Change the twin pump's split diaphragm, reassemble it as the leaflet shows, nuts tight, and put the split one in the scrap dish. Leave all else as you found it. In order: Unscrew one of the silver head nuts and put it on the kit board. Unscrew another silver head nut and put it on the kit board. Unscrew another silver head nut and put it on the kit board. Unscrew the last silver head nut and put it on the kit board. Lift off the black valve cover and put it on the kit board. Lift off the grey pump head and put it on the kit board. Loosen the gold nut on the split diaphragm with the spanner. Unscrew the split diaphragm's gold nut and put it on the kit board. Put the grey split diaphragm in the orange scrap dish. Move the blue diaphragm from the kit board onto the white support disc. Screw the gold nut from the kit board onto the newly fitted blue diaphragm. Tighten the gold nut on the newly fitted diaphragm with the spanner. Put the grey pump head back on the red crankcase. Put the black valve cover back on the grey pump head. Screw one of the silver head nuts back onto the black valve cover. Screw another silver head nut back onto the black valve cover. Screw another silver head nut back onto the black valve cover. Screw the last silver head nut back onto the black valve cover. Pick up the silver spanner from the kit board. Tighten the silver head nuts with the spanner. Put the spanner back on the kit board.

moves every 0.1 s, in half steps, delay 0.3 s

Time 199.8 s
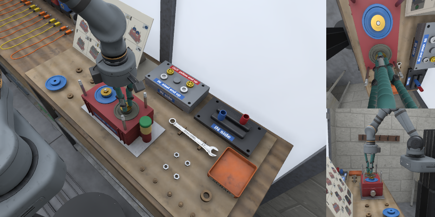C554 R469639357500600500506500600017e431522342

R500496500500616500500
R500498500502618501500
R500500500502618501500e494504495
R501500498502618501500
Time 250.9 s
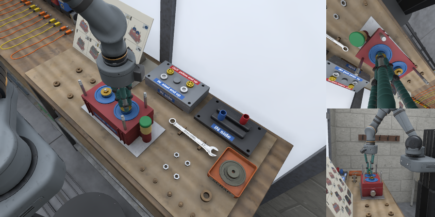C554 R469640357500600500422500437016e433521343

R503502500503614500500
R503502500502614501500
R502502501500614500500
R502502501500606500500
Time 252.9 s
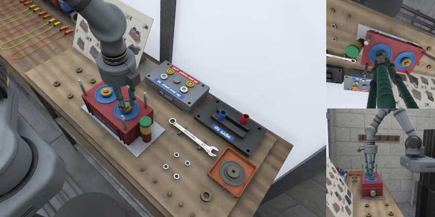C554 R469639357500600500409500458027e432521343

R502500501498382499500
R500502500497384500500
R500502500499382502500
R500500500500382500500
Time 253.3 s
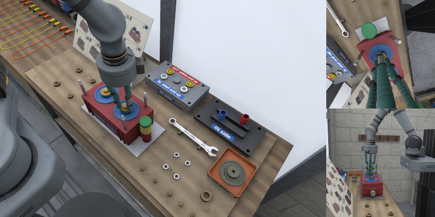C554 R469639357501600500477500403027e432521343

R500500500500384500500
R500500500498384499500e497502500
R500500500498382499500
R498500499499382502500
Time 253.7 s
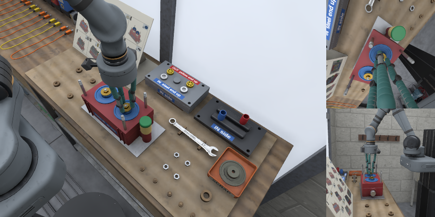C554 R469639357500600500561500421027e433520343

R500500500499380502500
R502500501500382500500
R500500500498384499500
R498500499498388499500
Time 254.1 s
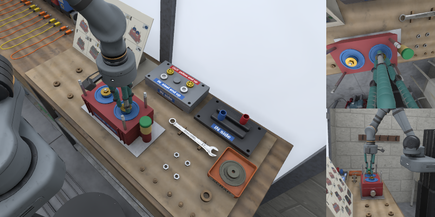C554 R469639357500600500600500499027e434520343

R500502500500414500500
R503504500500446500485
R500504500500468500500
R500504500500490500500
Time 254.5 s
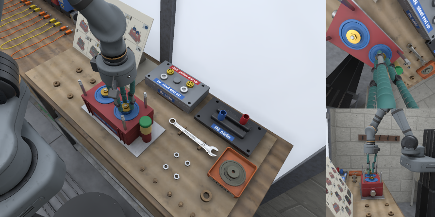C554 R469639357500600500567500574027e435519343

R502502501500540500500
R502502501500590500500
R503502500500614500500e490510499
R503502500501616498493
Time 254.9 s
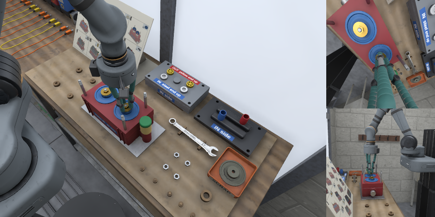C554 R469640357500600500555500584019e436519343

R502502501501616498500
R502502501502616501500
R503502500502616501500
R503502500501614498500
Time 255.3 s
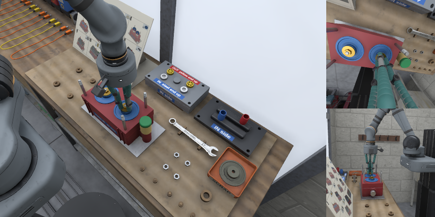C554 R469640357500600500599500516017e434520343

R503502500501614498500
R503502500501616498500
R502502501500614500500
R502502501502614501500
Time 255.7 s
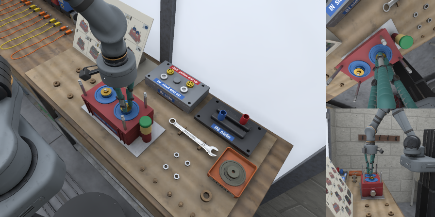C554 R469640357500600500576500435016e434520343

R503502500501614498500
R503502500501616498500
R503502500501614498500
R503502500501614498500
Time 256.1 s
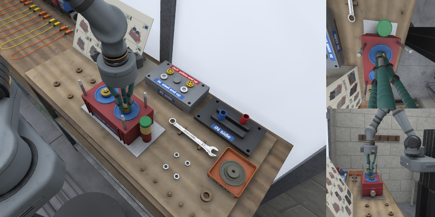C554 R469640357500600500498500400016e434521343

R502502501501612498500
R502502501500614500500e493506499
R503502500502614501500
R503502500501616498500
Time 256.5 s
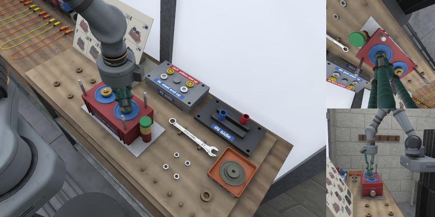C554 R469640357500600500422500437016e433521343

R503502500501614498500
R502502501501614498500
R502502501500616500500
R502502501502608501500
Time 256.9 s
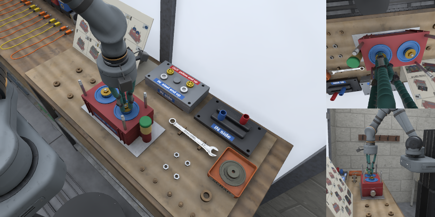C554 R469640357500600500402500519016e432522343

R503502500501566498500
R502502501500522500500
hold
hold
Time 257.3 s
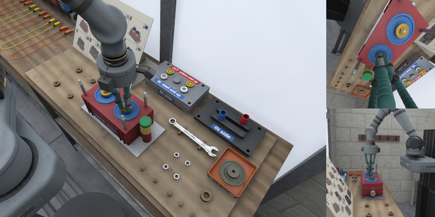C554 R469640357500600500445500584016e432522343

R500500500500500500500
hold
hold
hold
R502500501500490500511
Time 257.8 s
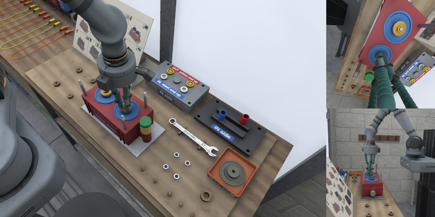C554 R469640357500600500449500586016e432522343

R502500501500472500500
R502498501500438500500
R498498499500406500500
R500498497498390499500
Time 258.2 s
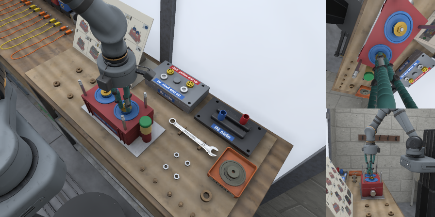C554 R469640357500600500444500583020e432522343

R500498500498386499500
R500500500500386500500
R500500500500386500500
R500500500500388500500
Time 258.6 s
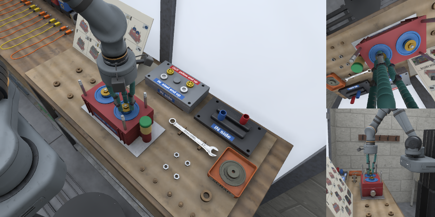C554 R469640357500600500404500526027e432521343

R500500500500388500500
R502500501500388500500
R500500500498388499500e497502500
R500500500498386499500
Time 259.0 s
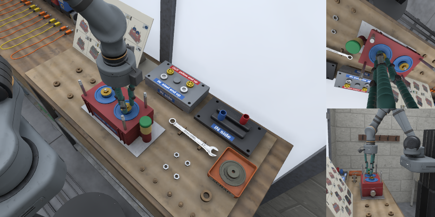C554 R469640357500600500418500443027e433520343

R498500499499386502500
R501500498499386502500
R502502501500386500500
R500500500500386500500
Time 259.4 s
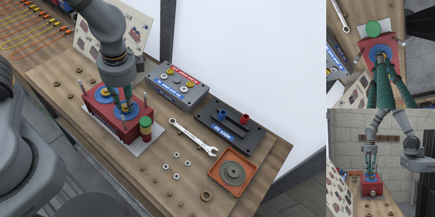C554 R469639357501600500489500401027e433520343

R498500499498388499500
R500500500498386499500
R500500500499392502500
R500502500499418502500
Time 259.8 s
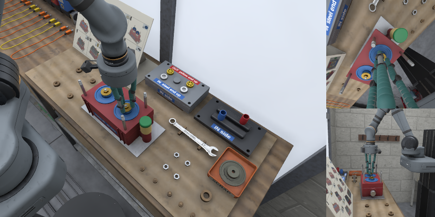C554 R469640357500600500569500428027e434519343

R502504501500446500473e499506502
R500504500500468500500
R498504499500490500500
R503502500500536500500
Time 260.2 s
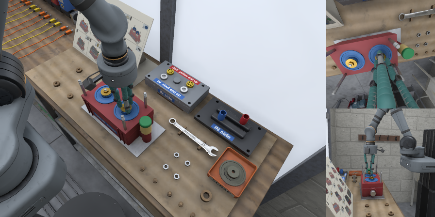C554 R469640357500600500599500489027e436519343

R503502500500582500500
R502502501501604498500
R502502501501608498500
R503502500500608500500
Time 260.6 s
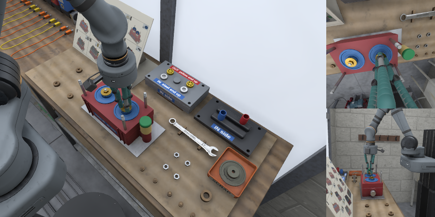C554 R469640357499600500598501480017e435519343

R503502500500608500500
R503502500501608498500
R503502500501606498500
R503502500501606498500
